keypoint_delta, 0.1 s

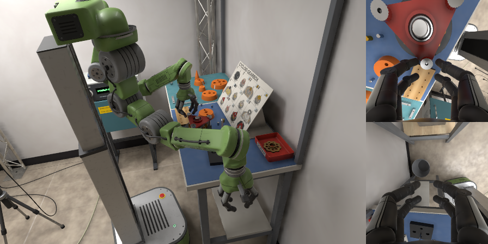R 110 628 454, 10 99 2, -98 10 -15, 25, tips 18 -20 146, 18 21 147, -18 21 147, -18 -20 147. L -43 642 1045, 0 100 0, -88 0 -48, 32, tips 18 24 146, 18 -24 147, -18 -25 146, -18 25 147. Base. Camera 759, -6 56 83, 99 11 0

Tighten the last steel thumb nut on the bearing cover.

R500500500500499500500499500i500500500m500500500r500500500 L496500500504501490499500513t500500500i500500500m500501500r500500500
